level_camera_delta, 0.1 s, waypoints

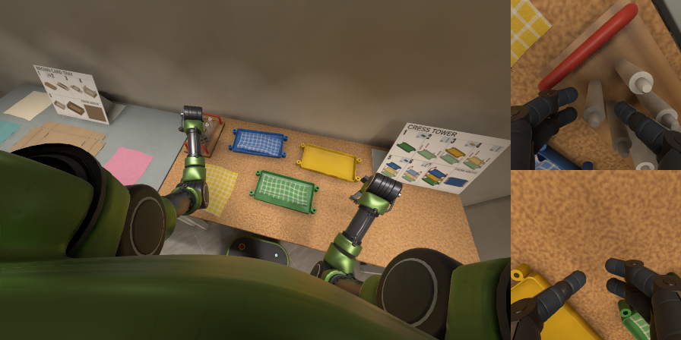R 452 723 247, 0 100 1, -74 0 -67, 20, tips 0 -19 145, 12 18 146, -12 18 146. L -299 753 597, 0 100 0, -52 0 85, 38, tips 0 28 145, 12 -27 147, -12 -27 147. Base. Camera 846, 0 89 46, 100 0 0

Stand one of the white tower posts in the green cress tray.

R500500500500500500500t500499500i500500500m500500500 L500499500500501500489t500495500i500506500m500505500 B500500500
